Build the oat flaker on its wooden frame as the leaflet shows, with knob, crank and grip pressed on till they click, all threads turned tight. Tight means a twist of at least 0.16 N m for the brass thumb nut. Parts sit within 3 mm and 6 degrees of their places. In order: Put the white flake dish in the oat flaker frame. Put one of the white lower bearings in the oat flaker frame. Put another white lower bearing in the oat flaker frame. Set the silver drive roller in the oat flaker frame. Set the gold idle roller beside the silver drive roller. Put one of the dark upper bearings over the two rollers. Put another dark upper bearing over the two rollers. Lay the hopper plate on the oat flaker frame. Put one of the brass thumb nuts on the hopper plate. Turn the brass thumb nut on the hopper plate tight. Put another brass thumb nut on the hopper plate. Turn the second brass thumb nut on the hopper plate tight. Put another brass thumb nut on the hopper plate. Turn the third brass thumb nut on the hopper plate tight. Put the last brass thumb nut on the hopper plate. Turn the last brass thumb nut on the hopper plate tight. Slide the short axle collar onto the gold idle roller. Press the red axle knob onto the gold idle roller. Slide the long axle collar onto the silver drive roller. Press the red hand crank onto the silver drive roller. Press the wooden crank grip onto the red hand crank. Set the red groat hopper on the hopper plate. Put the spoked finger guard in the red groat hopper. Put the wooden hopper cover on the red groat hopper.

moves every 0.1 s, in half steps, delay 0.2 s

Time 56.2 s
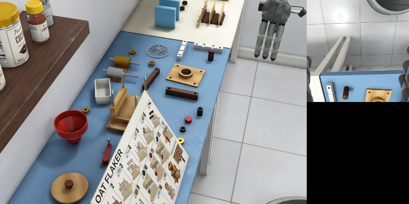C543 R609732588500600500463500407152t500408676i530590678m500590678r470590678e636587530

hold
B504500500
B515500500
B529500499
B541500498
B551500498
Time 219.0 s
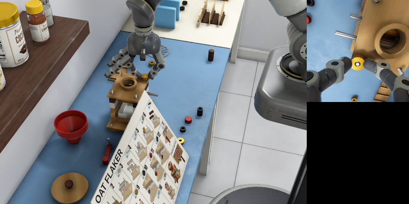C543 R489734542500600500407500538018t500478675i530626656m500519678r470626655e547593507

R502498503500608500500
R502498503502608499500
R502498503502608499500
R504498502500608500500e483516451
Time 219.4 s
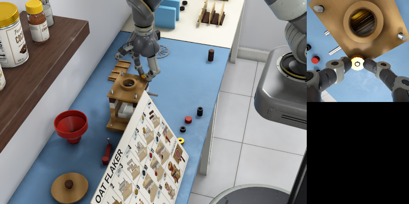C543 R489734542500600500457500590018t500478675i530626656m500519677r470626655e544595498

R504498502501608502500
R504498502502610499500
R504498502502608499500
R504500502500608500500
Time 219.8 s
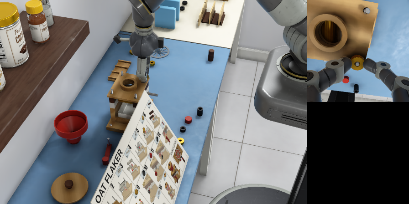C543 R489734542500600500538500592018t500477675i530626656m500519677r470626655e540599488

R504498502500608500500
R503498501502608499500
R503498501502608499500
R503498501500608500500
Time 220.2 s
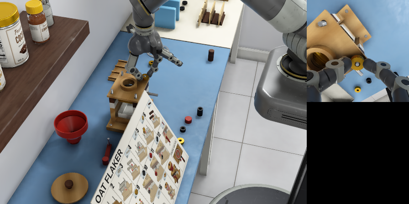C543 R490734542500600500597500524018t500477675i530626656m500519677r470626655e536606477

R501498502500610500500
R501498502499602498500
R501498502499562498500
hold
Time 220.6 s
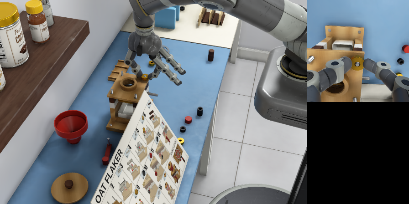C543 R490734542500600500589500454018t500478675i530626656m500519678r470626655e532615467

R501502502500502500500
hold
hold
R496502500t500510495m500477489
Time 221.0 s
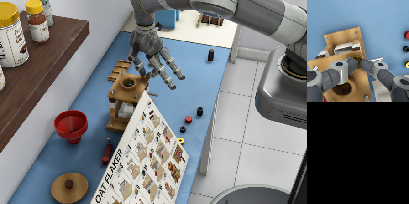C543 R490732542499600500584501446004t500486672i530626656m500513675r470626656e532616466

R496494500t500503499m500492497
R496486500t500499500m500501500
R498482501t500497500m500502499
R500488500t500495501m500502499
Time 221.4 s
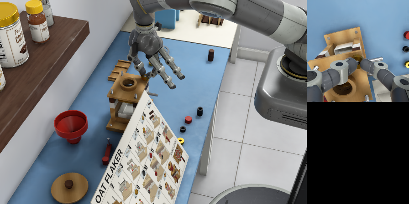C543 R490731542500600500584500446005t500487671i530626656m500515676r470626656e533616466

Rt500489503m500510502r500499501
Rt500489503i500499501m500510502
Rt500490503m500508502
Rt500493502m500505501
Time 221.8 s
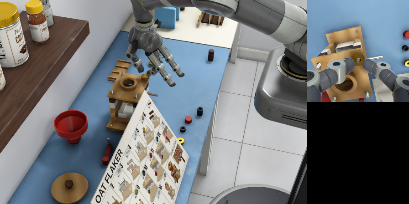C543 R490730542500600500584500446023t500477674i530626656m500523677r470626656e533615466

hold
hold
R501502502
Rt500499500
hold
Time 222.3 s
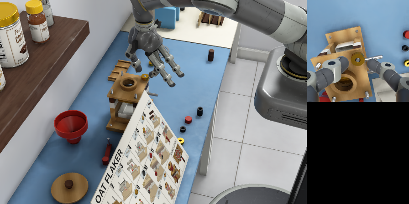C543 R490730542500600500584500446031t500472676i530625657m500526678r470625656e533615466

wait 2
R500502500
R500516500
R500526500
R500520500
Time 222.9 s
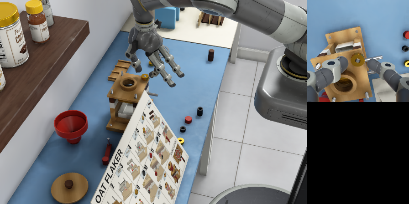C543 R490731542500600500584500446032t500471676i530625657m500526678r470625656e532615466

hold
hold
hold
R500500500t500504500m500497500
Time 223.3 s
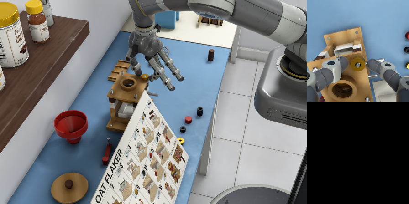C543 R490734542500600500584500446032t500471676i530625657m500526678r470625656e531617466

Rm500496500
Rt500504500
Rt500504500m500496500
Rt500504500m500496500
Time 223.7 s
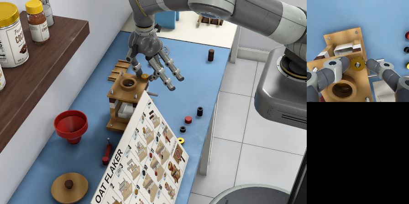C543 R490734542500600500584500446025t500474676i530625657m500523678r470625656e532617466

Rt500499500
Rt500504499i500499501m500494498r500499501
Rt500513495i500496503m500481492r500496504
Rt500523491i500492507m500469485r500492507
Rt500524489i500493506m500466483r500492507
Ri500492506r500492506
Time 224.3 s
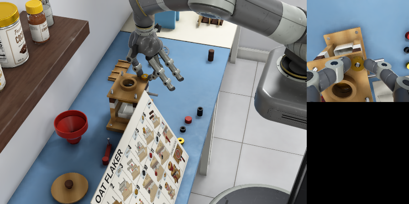C543 R490734542500600500584500446019t500478675i530620661m500520677r470620661e531617466

Rt500523490i500492506m500466483r500492506
Ri500492506r500492506
Ri500492505r500492505
hold
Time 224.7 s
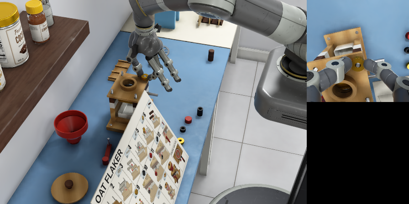C543 R490734542500600500584500446018t500478675i530612667m500520677r470612667e531617466

Ri500505496r500505496
Ri500513491r500513491
Ri500513490r500513490
Ri500511491r500511491
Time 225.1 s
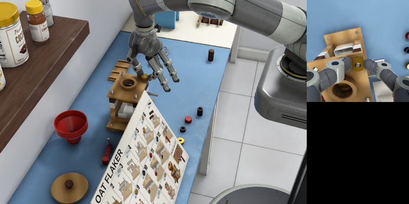C543 R490734542500600500584500446018t500478675i530613667m500520677r470613666e531617466

Ri500508493r500505496
Ri500507494
Rr500505496
hold
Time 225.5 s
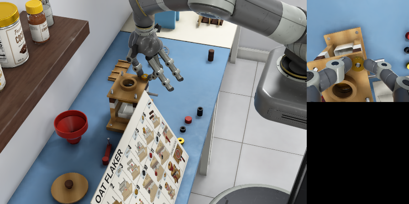C543 R490734542500600500584500446018t500478675i530625657m500520677r470622660e531617466

hold
hold
R502500499500526500500
R502500499500550500500
R499500498500536500500
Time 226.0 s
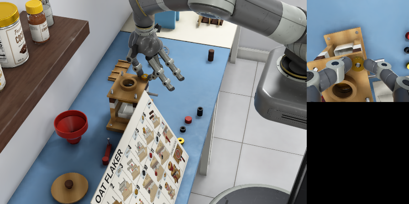C543 R490734542500600500580500440018t500478675i530626655m500520677r470623659e531618465

R498500497
R496500498500502500500
hold
hold
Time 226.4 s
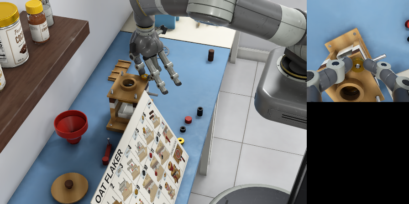C543 R490734542500600500569501428017t500479674i530626655m500519677r470623659e531620463

R496500498499520498500
R496500498497536499500
R495500496498526501500
hold
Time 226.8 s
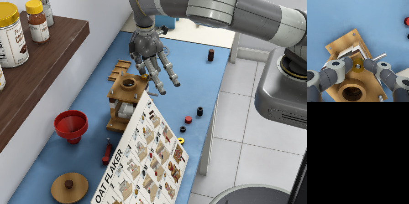C543 R490734542500600500559500419017t500480674i530626655m500519677r470623659e530622462

hold
Rt500516493m500474488r500504497
R495502496500502500500t500506498m500491497r500501499
Rt500499500m500501500r500499501
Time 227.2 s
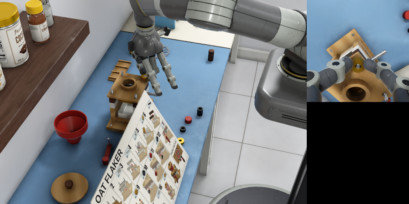C543 R490734542500600500556500417017t500479674i530626655m500519677r470623658e530623462

Rt500498500m500502500
Rt500497500m500502500
Rt500496500m500503500
hold
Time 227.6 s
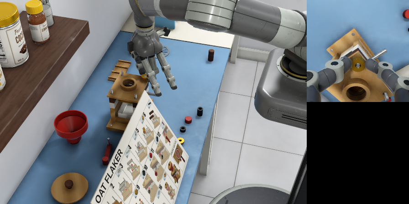C543 R490734542500600500555500417023t500476675i530626655m500523678r470623659e530623461

hold
Rt500498500i500499501m500502500r500501499
Rt500498501
Rt500497501m500502500r500502498
Ri500499501
Rr500503497
hold
Rr500504497
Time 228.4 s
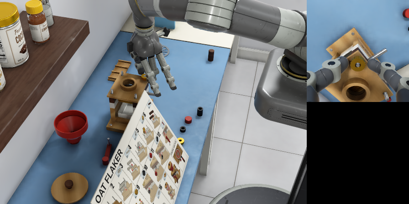C543 R490734542500600500555500417033t500471676i530625657m500527678r470622660e530623462

R500496500r500504496
R500476500r500502498
R500458500500496500500
R502462499500482500500
R503478498500464500500
